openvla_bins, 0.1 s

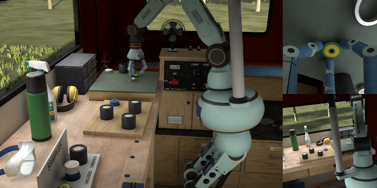R -31 -114 1949, 0 94 33, -99 -4 11, 37, tips 0 -24 146, 25 15 146, -23 13 146. Base. Camera 609, 0 -94 -33

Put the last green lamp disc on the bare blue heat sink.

128 128 128 128 128 128 62 128 127 128 128 128 128 128 128 128 128 128 128
